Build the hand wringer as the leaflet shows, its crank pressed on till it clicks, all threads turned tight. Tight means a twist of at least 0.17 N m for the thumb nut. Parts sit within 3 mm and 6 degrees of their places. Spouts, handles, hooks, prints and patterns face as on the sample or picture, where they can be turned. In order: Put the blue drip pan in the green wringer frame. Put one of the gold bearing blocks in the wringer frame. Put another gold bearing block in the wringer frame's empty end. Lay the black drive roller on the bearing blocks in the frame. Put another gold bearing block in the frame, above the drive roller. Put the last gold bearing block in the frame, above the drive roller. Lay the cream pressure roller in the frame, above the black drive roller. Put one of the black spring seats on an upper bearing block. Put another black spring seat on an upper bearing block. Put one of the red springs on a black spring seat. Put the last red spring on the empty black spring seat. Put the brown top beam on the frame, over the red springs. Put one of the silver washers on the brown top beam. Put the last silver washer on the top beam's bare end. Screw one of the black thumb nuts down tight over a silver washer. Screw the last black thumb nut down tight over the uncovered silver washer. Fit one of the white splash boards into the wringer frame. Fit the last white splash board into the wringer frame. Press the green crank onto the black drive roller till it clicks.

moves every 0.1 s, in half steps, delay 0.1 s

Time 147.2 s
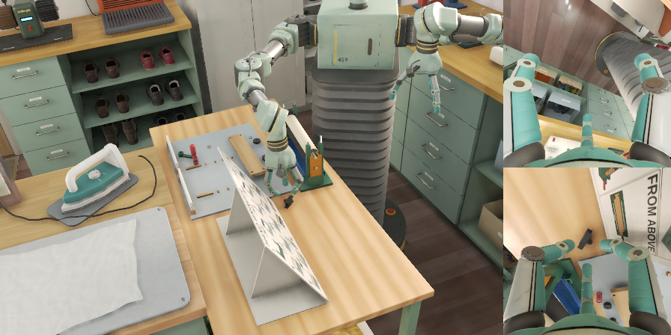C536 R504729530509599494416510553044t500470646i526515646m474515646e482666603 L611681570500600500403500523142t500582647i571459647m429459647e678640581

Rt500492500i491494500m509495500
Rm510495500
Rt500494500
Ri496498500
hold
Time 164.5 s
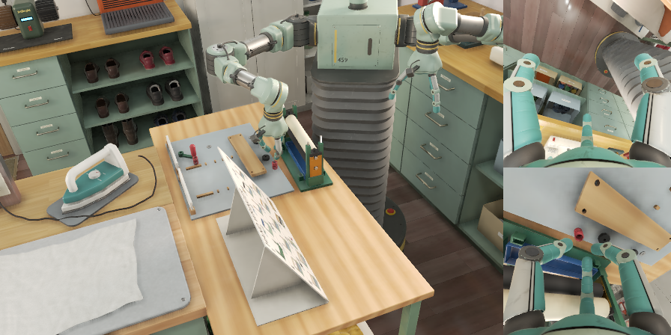C536 R497725577494598520471480594027t500467647i514508647m486508647e459661622 L611681570500600500403500523142t500582647i571459647m429459647e678640581

R499550504502500501500
R499546504
R499538502
R501526502
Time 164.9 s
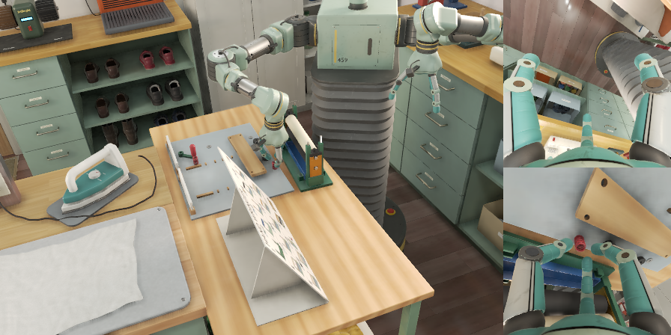C536 R497734577494598521471479593027t500467647i514508647m486508647e459666621 L611681570500600500403500523142t500582647i571459647m429459647e678640581

R501516502
hold
hold
hold
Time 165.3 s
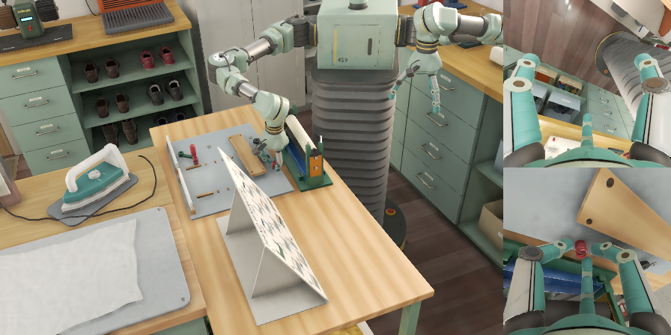C536 R497736577494598520471479593027t500467647i513508647m486508647e459667621 L611681570500600500403500523142t500582647i571459647m429459647e678640581

Rt500503500i498499500m502499500
hold
Rt500503500i498499500
Rt500504500i498499500m502499500
R499498502i498499500m502499500
Rt500504500i498499500m502499500
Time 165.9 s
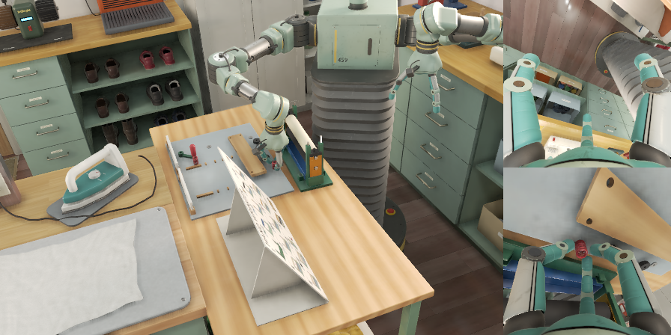C536 R497736577494598520471479593021t500471647i511506647m489507647e459667621 L611681570500600500403500523142t500582647i571459647m429459647e678640581

Rt500504500i498499500m502499500
Rt500504500i498499500m502499500
hold
Rt500504499
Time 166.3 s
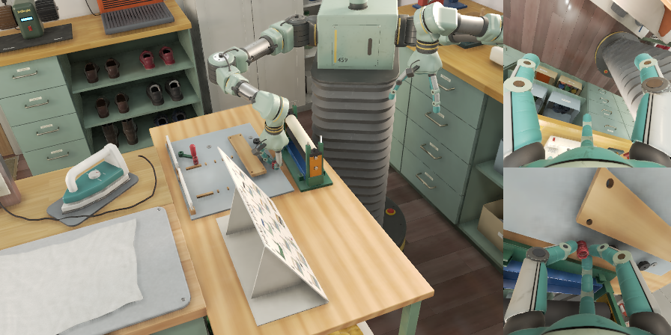C536 R497736577494598520471479593015t500475647i509506647m491505647e459667621 L611681570500600500403500523142t500582647i571459647m429459647e678640581

Rt500505498i498498499
Rt500506498i498497499m501499499
Rt500506498i497496498m502498499
R501496502i497495498m502498498
